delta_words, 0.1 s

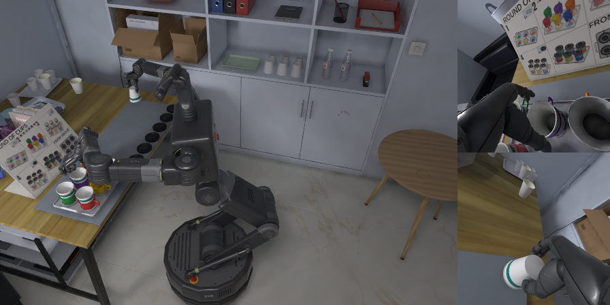R -619 1232 2005, 0 100 0, -74 0 67, 46, tips 15 16 125, 24 77 126, 7 77 125, -9 40 59, -21 40 54. L -746 1220 1261, 0 100 0, 98 0 22, 93, tips 15 7 124, 23 -101 126, 6 -101 125, -10 -41 66, -22 -39 59. Base. Camera 2094, -1 66 75, 100 1 0

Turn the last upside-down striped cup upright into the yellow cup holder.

R up 49 near 8 tipnear 1 tipright 1 close 3t500501500m500499500r499501500l500501499 L right 4 up 38 away 2 tipaway 2 ccw 4 tipright 6t500501500i500500500m500500500r500500499l500500500
